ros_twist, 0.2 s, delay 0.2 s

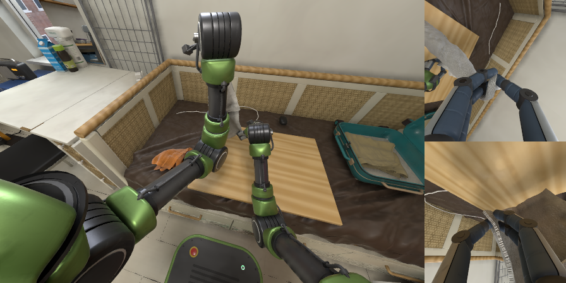R 667 -3 185, 45 43 -78, -80 59 -14, 0, tips 0 -6 146, 12 5 147, -12 6 147. L 636 145 536, 69 12 -72, 62 42 67, 0, tips 0 4 145, 12 -4 147, -12 -5 147. Base. Head 14 48. Camera 110 19 719, 65 16 -74, 24 -97 0

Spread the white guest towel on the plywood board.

right_twist: {linear: {x: -0.025, y: -0.097, z: 0.039}, angular: {x: -0.19, y: -0.05, z: -0.07}}
right_gripper: {position: 0.000}
right_thumb: {thumb_x: 0.000, thumb_y: 0.000, thumb_z: 0.000}
right_index: {index_x: 0.000, index_y: 0.000, index_z: 0.000}
right_middle: {middle_x: 0.000, middle_y: 0.000, middle_z: 0.000}
left_twist: {linear: {x: -0.016, y: 0.016, z: -0.029}, angular: {x: -0.04, y: 0.06, z: -0.02}}
left_gripper: {position: 0.000}
left_thumb: {thumb_x: 0.000, thumb_y: 0.000, thumb_z: 0.000}
left_index: {index_x: 0.000, index_y: 0.000, index_z: 0.000}
left_middle: {middle_x: 0.000, middle_y: 0.000, middle_z: 0.000}
cmd_vel: {linear: {x: 0.000, y: 0.000}, angular: {z: 0.00}}
head: {pan: 0.00, tilt: 0.00}
